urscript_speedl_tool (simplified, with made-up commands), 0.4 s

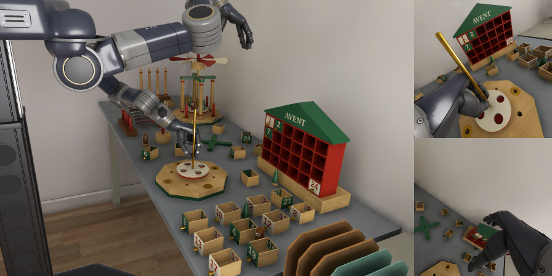R 84 109 1152, 0 100 0, 90 0 43, 96, tips 15 -12 123, 21 106 124, 4 106 125, -13 107 122, -28 104 102. L -34 465 1017, 22 95 -20, -93 14 -34, 2, tips 15 -37 124, 24 -57 126, 6 -51 123, -10 -42 58, -21 -41 52. Base. Camera 568, 1 37 93, 100 -4 0

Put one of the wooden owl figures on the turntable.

right: speedl(in_tool([0.000, 0.000, 0.000, 0.00, 0.00, 0.00]), a=5)
right: rq_move(0)
right: set_thumb([0.000, 0.000, 0.000])
right: set_index([0.000, 0.000, 0.000])
right: set_middle([0.000, 0.000, 0.000])
right: set_ring([0.000, 0.000, 0.000])
right: set_little([0.000, 0.000, 0.000])
left: speedl(in_tool([0.000, 0.000, 0.000, 0.00, 0.00, 0.00]), a=5)
left: rq_move(221)
left: set_thumb([0.000, 0.004, 0.000])
left: set_index([0.001, -0.007, -0.003])
left: set_middle([0.000, -0.017, 0.005])
left: set_ring([0.000, 0.000, 0.010])
left: set_little([0.000, 0.007, 0.012])
set_base([0.000, 0.000, 0.000])
